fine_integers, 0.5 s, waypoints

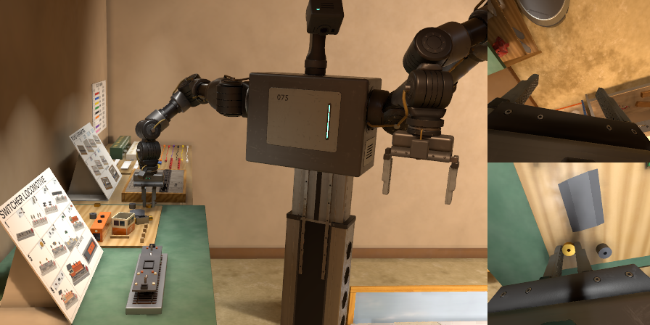R -17 -654 35, 0 0 -100, 55 -83 0, 23. L 439 366 349, 0 0 -100, 0 100 0, 110. Base. Camera 1477 489 605, -88 -44 -21, -45 89 4
-1740,-65413,3519,-30062,-9020,3,2315,43935,36606,34871,9,-31412,-3,11000,0,0,0

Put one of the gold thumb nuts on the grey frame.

4764,-60627,6625,-29004,-12090,28,1260,43948,36631,34910,7,-31415,1,11000,-1,-3,4
